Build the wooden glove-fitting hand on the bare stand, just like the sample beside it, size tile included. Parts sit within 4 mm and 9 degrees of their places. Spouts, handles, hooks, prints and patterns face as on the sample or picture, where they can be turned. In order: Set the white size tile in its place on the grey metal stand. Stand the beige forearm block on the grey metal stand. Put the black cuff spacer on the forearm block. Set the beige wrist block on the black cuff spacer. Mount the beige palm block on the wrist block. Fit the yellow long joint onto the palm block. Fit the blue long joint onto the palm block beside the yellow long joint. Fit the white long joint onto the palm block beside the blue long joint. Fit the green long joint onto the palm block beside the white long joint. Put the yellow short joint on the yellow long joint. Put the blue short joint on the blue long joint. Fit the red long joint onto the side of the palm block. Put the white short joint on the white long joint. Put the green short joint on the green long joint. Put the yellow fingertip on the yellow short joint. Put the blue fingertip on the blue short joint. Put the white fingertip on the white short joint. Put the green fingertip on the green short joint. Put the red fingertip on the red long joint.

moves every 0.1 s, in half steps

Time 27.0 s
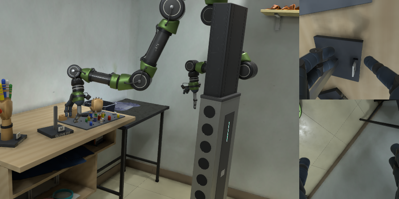C513 R576608735496587549466452581126t500425646i512574647m488574647e642547671 L406619630473595511568528432047t500533646i512469647m488469647e495563623

L501466519507494527500
L499466529514484527500
L498466536517474525500m500499500
L496472541523466523500
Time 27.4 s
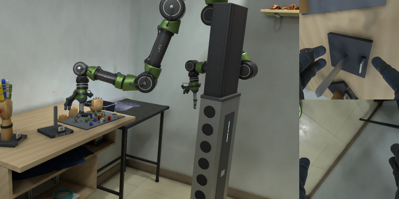C513 R576608735496587549466452581126t500425646i512574647m488574647e642547671 L405614634457589515566542438074t500546645i512455647m488455647e502565622

L493474544526460520500
L493480546528458514500
L493482546530458509500
L493486546530458505500
